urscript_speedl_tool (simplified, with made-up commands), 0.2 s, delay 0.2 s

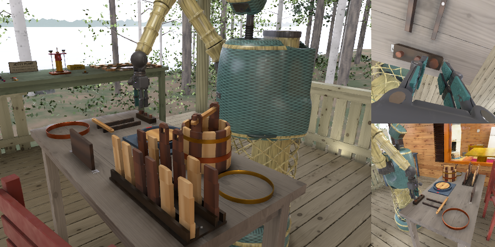R -235 408 1545, 1 100 0, -63 0 78, 36. Base. Camera 1271, 0 32 95, 100 -1 0

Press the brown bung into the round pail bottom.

speedl(in_tool([-0.001, -0.002, 0.027, 0.00, 0.00, 0.00]), a=5)
rq_move(174)
set_base([0.000, 0.000, 0.00])
